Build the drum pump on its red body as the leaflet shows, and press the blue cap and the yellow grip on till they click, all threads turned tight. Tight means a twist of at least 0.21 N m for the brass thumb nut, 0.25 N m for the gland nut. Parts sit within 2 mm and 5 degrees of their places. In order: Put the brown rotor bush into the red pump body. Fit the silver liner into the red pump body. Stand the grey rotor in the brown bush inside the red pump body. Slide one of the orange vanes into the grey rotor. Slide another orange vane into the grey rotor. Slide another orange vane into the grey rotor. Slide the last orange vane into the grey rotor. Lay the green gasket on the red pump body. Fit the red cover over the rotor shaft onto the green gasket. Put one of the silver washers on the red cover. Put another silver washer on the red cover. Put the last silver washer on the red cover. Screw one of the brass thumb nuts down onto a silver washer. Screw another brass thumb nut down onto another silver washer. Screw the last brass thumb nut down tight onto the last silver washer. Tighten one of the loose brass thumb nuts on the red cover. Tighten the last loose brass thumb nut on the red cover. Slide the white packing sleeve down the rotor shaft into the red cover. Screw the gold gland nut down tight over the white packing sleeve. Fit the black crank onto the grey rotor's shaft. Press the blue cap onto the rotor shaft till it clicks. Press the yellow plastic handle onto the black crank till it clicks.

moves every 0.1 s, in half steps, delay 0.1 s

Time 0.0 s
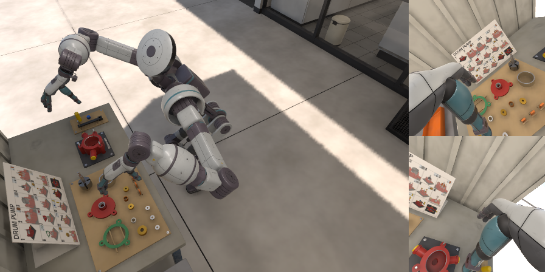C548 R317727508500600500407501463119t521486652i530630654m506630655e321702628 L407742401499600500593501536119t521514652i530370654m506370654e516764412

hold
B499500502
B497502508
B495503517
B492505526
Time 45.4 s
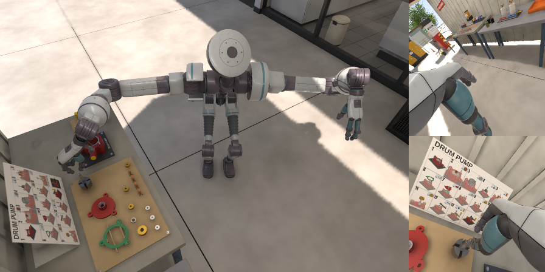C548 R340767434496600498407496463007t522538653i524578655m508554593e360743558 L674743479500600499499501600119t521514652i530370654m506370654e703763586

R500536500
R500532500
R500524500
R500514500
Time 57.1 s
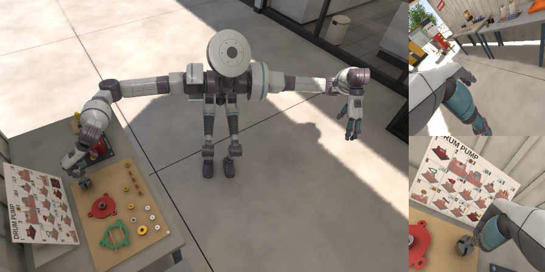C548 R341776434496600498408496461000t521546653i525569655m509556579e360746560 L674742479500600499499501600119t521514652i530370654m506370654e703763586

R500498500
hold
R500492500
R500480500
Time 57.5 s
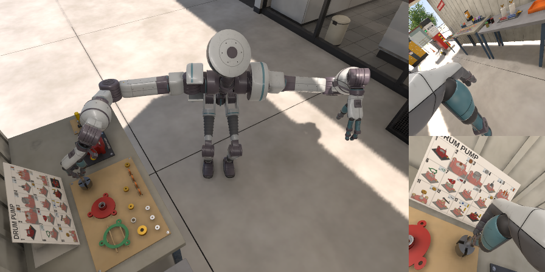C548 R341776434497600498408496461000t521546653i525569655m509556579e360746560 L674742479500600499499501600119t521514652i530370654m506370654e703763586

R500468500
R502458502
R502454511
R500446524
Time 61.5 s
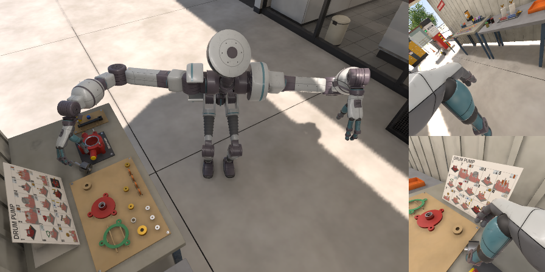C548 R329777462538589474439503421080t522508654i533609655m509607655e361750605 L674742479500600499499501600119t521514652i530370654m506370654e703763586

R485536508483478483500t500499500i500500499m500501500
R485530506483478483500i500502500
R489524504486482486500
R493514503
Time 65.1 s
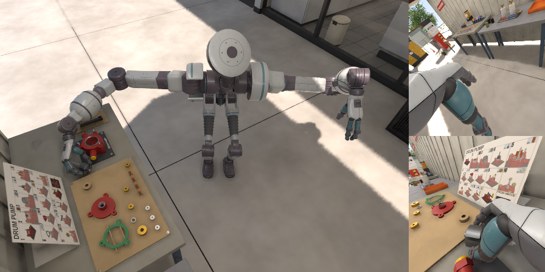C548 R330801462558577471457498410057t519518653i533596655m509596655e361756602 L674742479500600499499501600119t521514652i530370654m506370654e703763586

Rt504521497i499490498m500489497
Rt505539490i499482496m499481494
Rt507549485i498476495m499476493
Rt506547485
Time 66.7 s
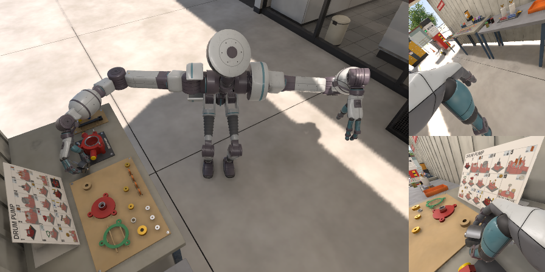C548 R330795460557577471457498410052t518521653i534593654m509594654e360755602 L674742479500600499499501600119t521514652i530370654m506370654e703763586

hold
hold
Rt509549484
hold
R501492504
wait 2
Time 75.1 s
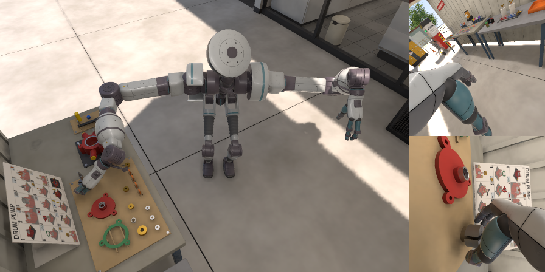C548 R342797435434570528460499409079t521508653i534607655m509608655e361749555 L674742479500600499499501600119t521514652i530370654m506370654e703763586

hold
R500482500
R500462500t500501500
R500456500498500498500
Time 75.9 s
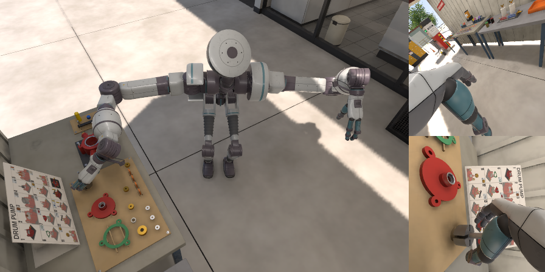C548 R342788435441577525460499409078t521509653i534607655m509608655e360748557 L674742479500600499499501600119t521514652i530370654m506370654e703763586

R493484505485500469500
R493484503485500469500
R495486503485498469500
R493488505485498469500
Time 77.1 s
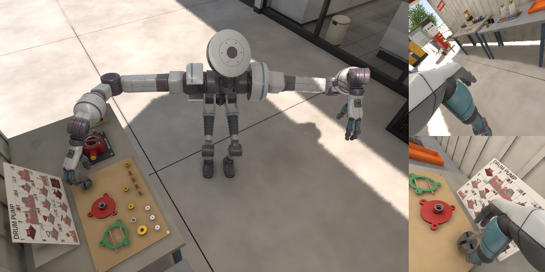C548 R341780436499600497460497409078t521509653i534607655m509608655e358746576 L674742479500600499499501600119t521514652i530370654m506370654e703763586

hold
Rt500502500i500499500m500498500
Rt500505500i500495500m500495500
R500502500t500509500i500492500m500491500
Rt500511500i500489500m500489500
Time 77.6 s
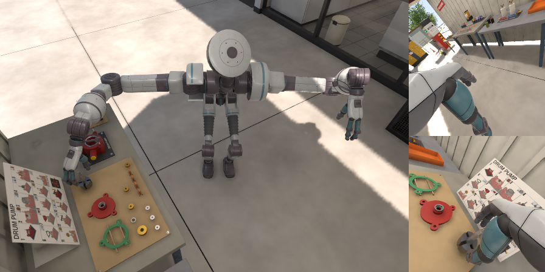C548 R341780436499600497460497409075t522510653i534606655m509606655e358746575 L674742479500600499499501600119t521514652i530370654m506370654e703763586

R500502498t500511500i500489500m500489500
R498502498t500510500i500489500m500489500
Rt500509500i500489500m500489500
R500502500t500509500i500489500m500489500
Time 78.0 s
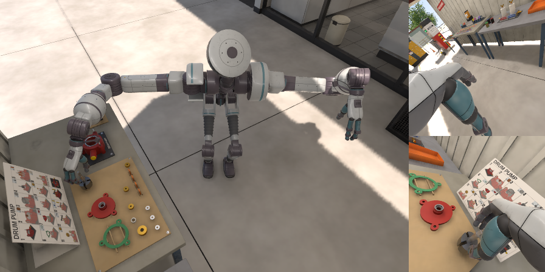C548 R341781436499600497460497409050t522523653i534593655m509592655e358746575 L674742479500600499499501600119t521514652i530370654m506370654e703763586

R500502498t500509500i500494500m500494500
Rt500498500i500499500m500499500
Rt500510498i499493499m500493498
Rt499500500i500498500m500498500
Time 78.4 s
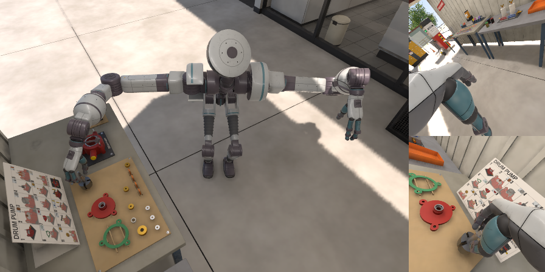C548 R341781435499600497460497409031t522532653i534583655m509583655e358746575 L674742479500600499499501600119t521514652i530370654m506370654e703763586

R500500500498500500500t500502500i500499500m500499500
Rt501513497i500494498m499495498
Rt500501500i500501500m500501500
Ri500499500m500499500
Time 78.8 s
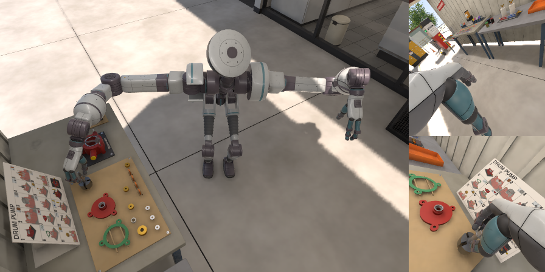C548 R341781435499600496460496409024t522535653i533580654m509580654e358746575 L674742479500600499499501600119t521514652i530370654m506370654e703763586

Rt499497502i500499501m500498501
Rt500501501
Rt500504500i500496500m500496500
Rt500505500i500495500m500496500
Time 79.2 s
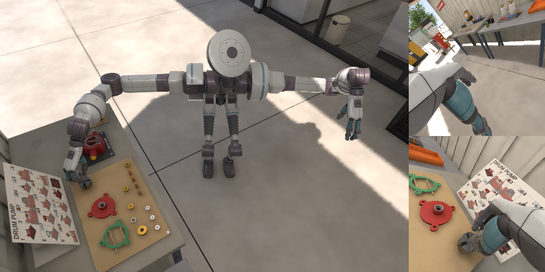C548 R341781435499600496460496409020t521537653i533577654m509577654e358746575 L674742479500600499499501600119t521514652i530370654m506370654e703763586

Rt500505500m500496500
Rt500504500i500495500m500496500
Rt500504500i500495500m500495500
Rt500499500i500495500m500501500
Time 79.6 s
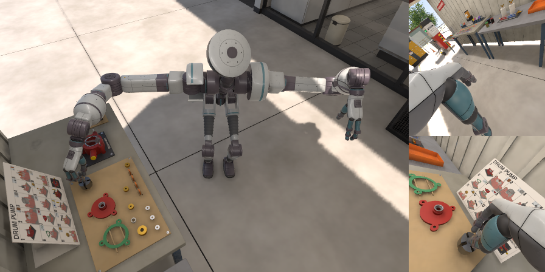C548 R341781435499600496460496409010t522542653i533572655m509573655e358746575 L674742479500600499499501600119t521514652i530370654m506370654e703763586

Rt500499500i500495500m500501500
Rt500502499i500498500m500498499
Rt501515496i499495498m500492497
Rt502524492i498491496m499487495
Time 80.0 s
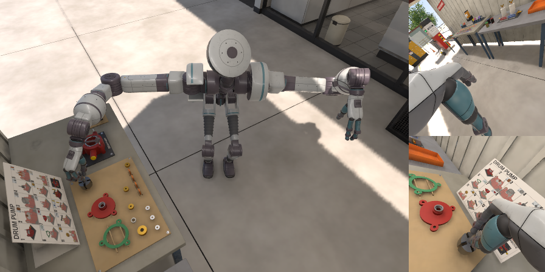C548 R341781435499600496460496409008t522542653i534568655m509573655e358746575 L674742479500600499499501600119t521514652i530370654m506370654e703763586

Rt503527490i497489495m499487494
Rm499487494
Rm499486494
Rt502524491
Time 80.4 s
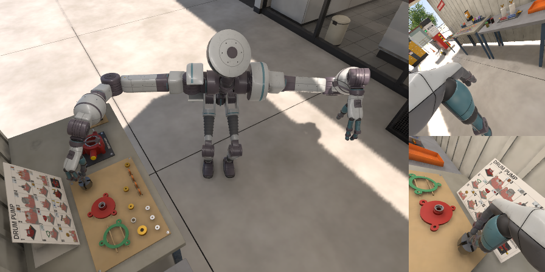C548 R341781435499600496460496409003t522545653i533566654m509571655e358746575 L674742479500600499499501600119t521514652i530370654m506370654e703763586

hold
hold
R500496502t503530488i498488495m499484492
R500492502t503533486i498486494m499482491
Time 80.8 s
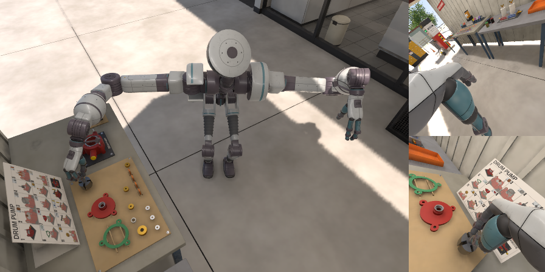C548 R341781435499600496460496409003t522545653i533566654m508571655e358746575 L674742479500600499499501600119t521514652i530370654m506370654e703763586

R498488502t503534484i497485493m499481490
R500484500t503534485m499480490
Ri497490496m499478489
hold
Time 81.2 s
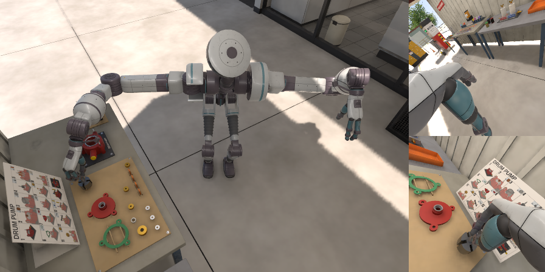C548 R341780435499600496459496409000t522548652i533562652m508572655e358746575 L674742479500600499499501600119t521514652i530370654m506370654e703763586

hold
hold
R502490502t501531486m499479489
R502488502t501529487i498491496m499480490
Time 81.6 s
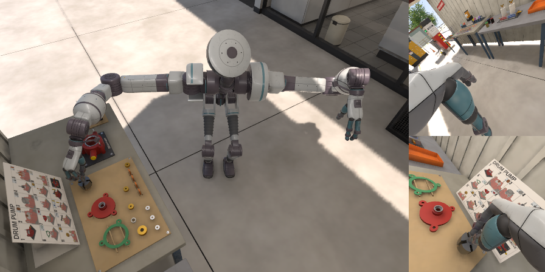C548 R341780435499600496460496409000t523548653i533562653m508572656e358746575 L674742479500600499499501600119t521514652i530370654m506370654e703763586

R502486500t500528488i498492496
R502482500t500527489i498493497m499481490
Rt500526489i498494497
hold
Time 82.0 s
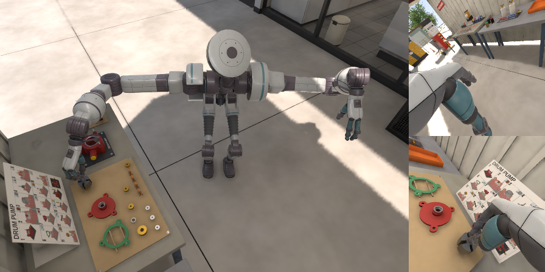C548 R341779435499600496460496409000t523548653i533562653m509572656e358746575 L674742479500600499499501600119t521514652i530370654m506370654e703763586

Rt500525489
Ri498495498
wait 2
R504492503
hold
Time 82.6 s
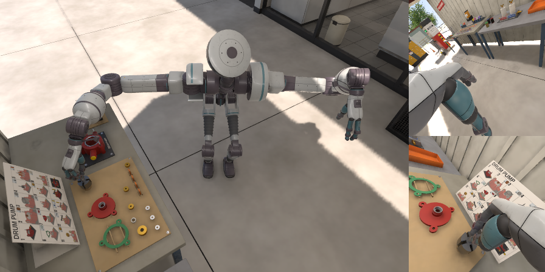C548 R341778435499600496460496409000t523548653i533562653m510573656e358746575 L674742479500600499499501600119t521514652i530370654m506370654e703763586

Rt499524490i498496498
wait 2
R502480502
R501466504
R502452512
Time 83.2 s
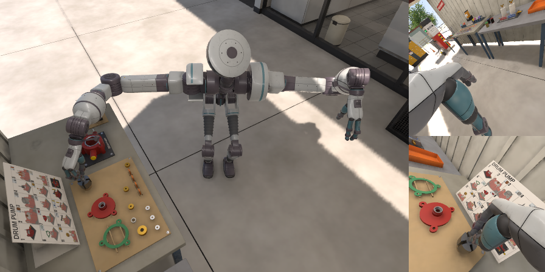C548 R341777435499600496460496409000t522548653i533563653m510573656e358746575 L674742479500600499499501600119t521514652i530370654m506370654e703763586

R498448526500498500500
R494456548500494500500i499497499m497479489
R493472566500492502500e499510555 Le500500502
R492480574500492502500
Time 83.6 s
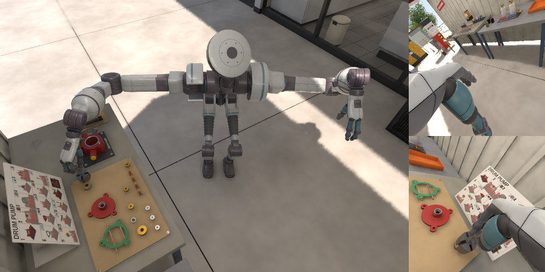C548 R340769441499600496462496408000t522548653i533563653m509574656e358745579 L674742479500600499499501600119t521514652i530370654m506370654e703763586

R492482574500492500500m500478487
R492484572500492500500
R493482570500492500500t499523490m499480489
R492482572500490500500e508514560
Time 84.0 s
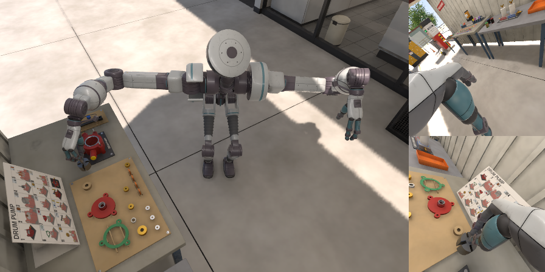C548 R338766457498600495467495406000t522548653i533562653m512574656e359748593 L674742479500600499499501600119t521514652i530370654m506370654e703763586

R492482574500490500500i499499500m496477488e509518554
R490482573500492500500i499498499m498476487
R492484572502492500500m498478489
R492486572502492500500i499500500m494477488
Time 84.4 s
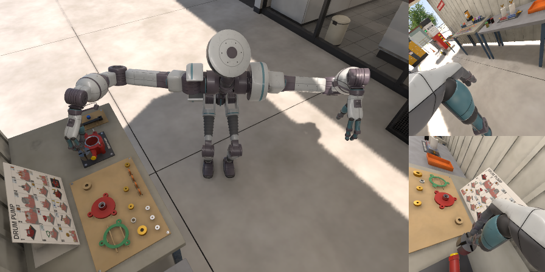C548 R336763472498600495474494404000t521548652i533561653m513575656e361751606 L674742479500600499499501600119t521514652i530370654m506370654e703763586

R492488572500492500500i500503501
R492492574500492500500i499500500m499475486e518520554
R492496572500492498500t503522491i498491496m504485493
R492508563500492498500t503514494m502496499
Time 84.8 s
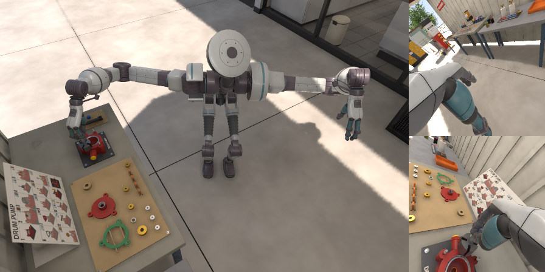C548 R334762488497600494480494402000t521558649i533566654m506561650e365754619 L674742479500600499499501600119t521514652i530370654m506370654e703763586

R493514554502494500500i497487495
R494512536502496500500t502515494m499494498
R497504516m499494497
R500502502
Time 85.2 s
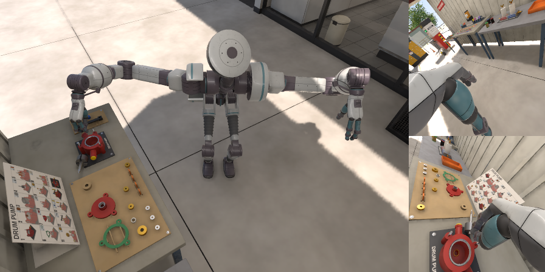C548 R333763500497600494484494401000t523558649i533566654m508562651e368756628 L674742479500600499499501600119t521514652i530370654m506370654e703763586

Rt502516493i497486494m500493496
R500500500500500500500t501511495i498488495m500495498
Rt500503498i499493497m500499500
Rt499496501i499497499m499503502
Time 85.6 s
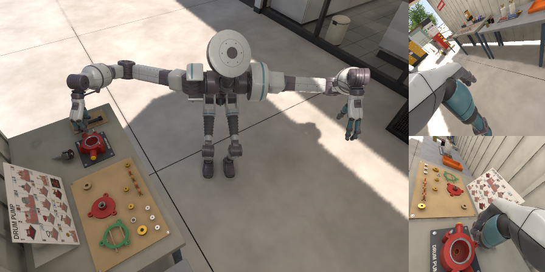C548 R333763500497600494484494401000t523558649i534566655m508562651e369756628 L674742479500600499499501600119t521514652i530370654m506370654e703763586

Rt498491502i500500501m500505503
hold
Rm500505502
Rt499498500i500499499m500502500
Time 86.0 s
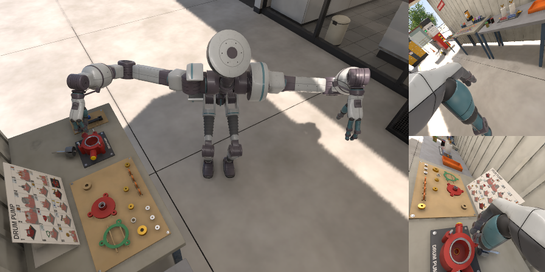C548 R333763500497600494484494401000t522552651i535566655m508565654e369756628 L674742479500600499499501600119t521514652i530370654m506370654e703763586

Rt501510496i498494497m499495497
Rt502521492i497489495m499490495
Rt503522491i497489495m499489494
Rt501511495i498492496m500493496
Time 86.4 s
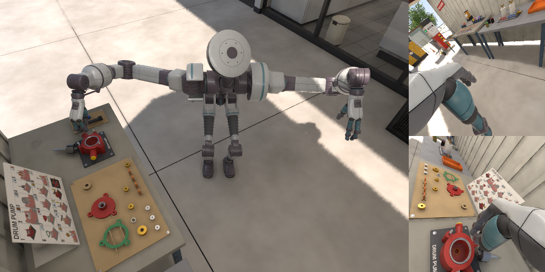C548 R333763500497600494484494401000t521554650i534563654m507564653e369756628 L674742479500600499499501600119t521514652i530370654m506370654e703763586

Rt500494502i501510503m501510503
Rt497461507i504540506m502545507
Rt495437503i501560501m500566503
Rt501447502i501547499m501554500
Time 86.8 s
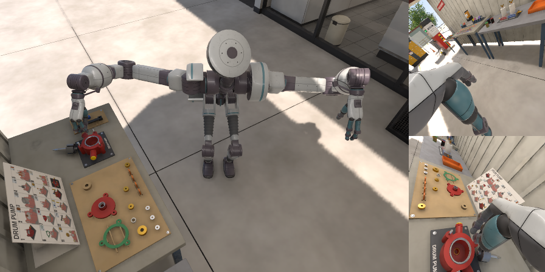C548 R333763500497600494484494401008t520547652i536575657m507575656e369756628 L674742479500600499499501600119t521514652i530370654m506370654e703763586

Rt503465497i497524496m501528496
Rt504483497i498515496m501509497
Ri498510497
hold
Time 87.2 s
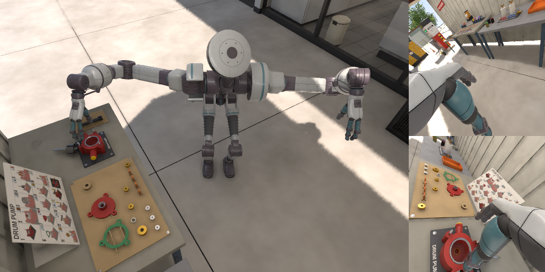C548 R333763500497600494484494401115t521491653i535623656m508629655e369756628 L674742479500600499499501600119t521514652i530370654m506370654e703763586

R494500499500500498500t500505501i499498500m501498500
R476504496499496492500t500509501i500493501m501494500
R455512493501492484500t500512501i500490501m501491500
R435518487500490476500t500511500i500490500m500490500
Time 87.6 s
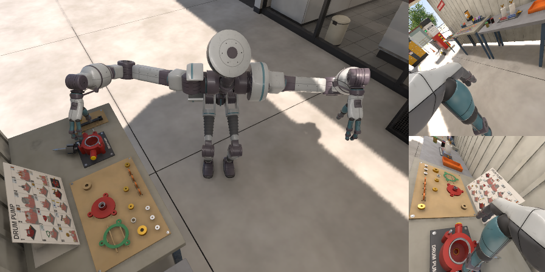C548 R331764500500600494486494401115t522491653i534625655m509628655e368756627 L674742479500600499499501600119t521514652i530370654m506370654e703763586

R423524485501488470500t500511500i500490500m500489500e473498429
R421530485501486470500t500506500i500490500m500489500
R425538486501486470500t500506500i500496500m500489500
R431546487501488470500t500504500i500496500m500495500
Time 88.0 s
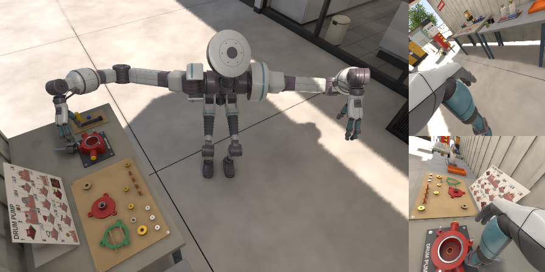C548 R316768497522597496494497400089t522504653i534613655m509615655e363755613 L674742479500600499499501600119t521514652i530370654m506370654e703763586

R437550488503488472500t500501500i500501500m499500500
R443556489502488474500t500508500i500497500m500498500
R451556490502490476500t500501500i500499500m500498500
R463544494501492482500t500503500i500499500m500498500
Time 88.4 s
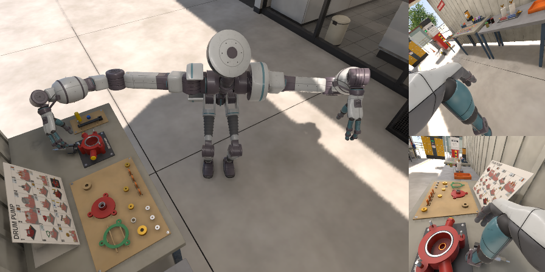C548 R303779495544590499504498400082t522508653i534610655m509610655e359751592 L674742479500600499499501600119t521514652i530370654m506370654e703763586

R474528496502494488500t500498500i500498500m500499500
R488514498
hold
hold
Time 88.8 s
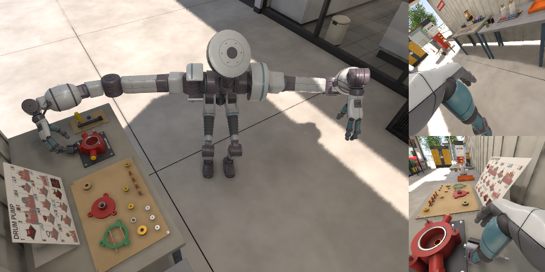C548 R298786493553585502508497400078t522510653i534607655m509608655e358748575 L674742479500600499499501600119t521514652i530370654m506370654e703763586

R500498502500500500500
hold
hold
hold
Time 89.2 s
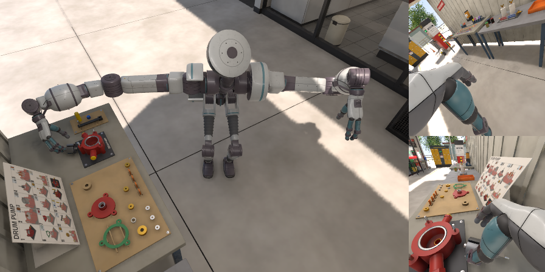C548 R298785494553585502508498400078t522509653i534607655m509608655e358748576 L674742479500600499499501600119t521514652i530370654m506370654e703763586

hold
R498502500
R498502500
hold
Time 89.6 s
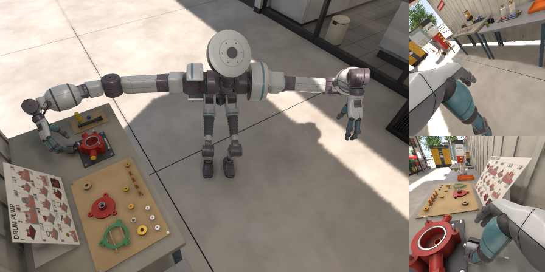C548 R298786494553585502508498400078t522509653i534607655m509608655e358748575 L674742479500600499499501600119t521514652i530370654m506370654e703763586

hold
R500502502
R503516505
R507532505
R509542508
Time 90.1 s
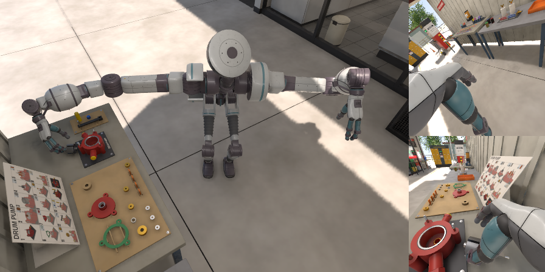C548 R298787494553585502508498400078t522509653i534607655m509608655e358748576 L674742479500600499499501600119t521514652i530370654m506370654e703763586

R509544508
R505540505
R502532502
R500526500
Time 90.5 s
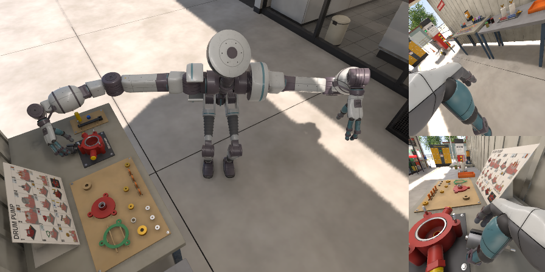C548 R300796496553585502508498400078t522509653i534607655m509608655e358750581 L674742479500600499499501600119t521514652i530370654m506370654e703763586

R500522500
R500512500
R500504500
hold
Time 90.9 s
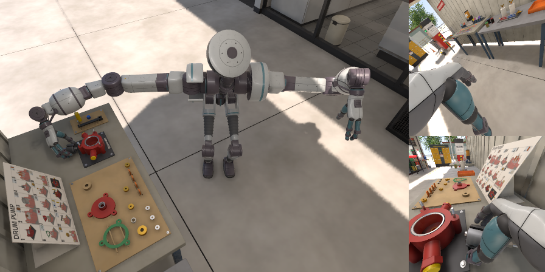C548 R300801496553585502508498400078t522509653i534607655m509608655e358750580 L674742479500600499499501600119t521514652i530370654m506370654e703763586

hold
Rt500503500i500498500m500496500
Rt500505500i500496500m500495500
Rm500495500
Rt500504500i500496500m500495500
Rt500504500i500496500m500495500
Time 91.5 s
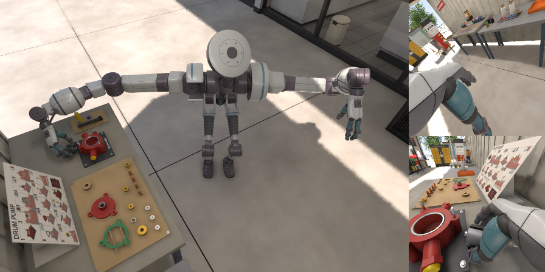C548 R300801496553585502508498400070t522513653i534604655m509603655e358750580 L674742479500600499499501600119t521514652i530370654m506370654e703763586

Rt500504500i500495500m500495500
Rt500504500i500495500m500495500
Rt499504500i500495500m500495500
Rt499504500i500495500m500495500
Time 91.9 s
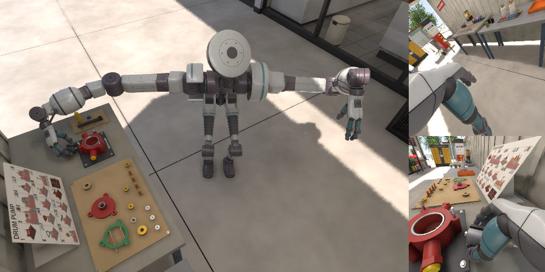C548 R300801496553585502508498400060t522517653i534599655m509597655e358750580 L674742479500600499499501600119t521514652i530370654m506370654e703763586

Rt500504500i500494500m500499500
Rt500508499i500496499m500496499
Rt502527495i499488497m500488496
Rt504543488i498479495m499479493
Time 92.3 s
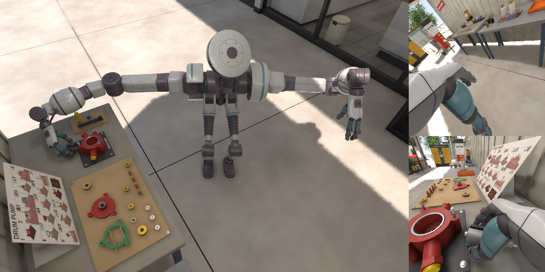C548 R300801496553585502508498400055t521519653i534595655m509595655e358750580 L674742479500600499499501600119t521514652i530370654m506370654e703763586

Rt505548485i498476495m499477492
Rt505548484i498474494m499475492
hold
hold
Ri497474494
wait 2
